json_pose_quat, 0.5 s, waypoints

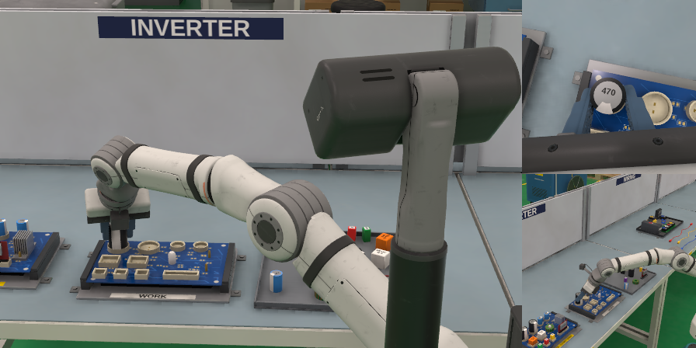R 659 552 865, 53 13 -84, 22 -97 -1, 33. Camera -789 309 1578, 92 -2 -38, -2 -100 0
{"arm": {"position": [0.659, 0.552, 0.865], "rotation": [0.036, -0.953, -0.106, -0.282], "gripper": 0.033}}

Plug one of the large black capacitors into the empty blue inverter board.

{"arm": {"position": [0.658, 0.552, 0.858], "rotation": [0.031, -0.954, -0.108, -0.277], "gripper": 0.000}}
